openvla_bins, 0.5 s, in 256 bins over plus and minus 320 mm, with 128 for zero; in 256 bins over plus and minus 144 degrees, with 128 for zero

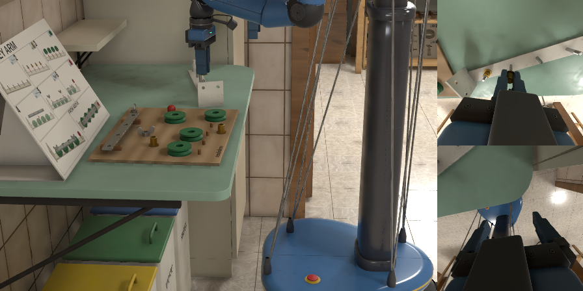R 113 -360 2194, 3 93 36, 13 -36 92, 94. L -45 -221 2014, 2 93 36, 34 -34 88, 15. Base. Camera 597, -2 -93 -36

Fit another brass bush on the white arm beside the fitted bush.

128 128 128 128 128 128 255 128 131 130 128 128 128 25 128 128 128
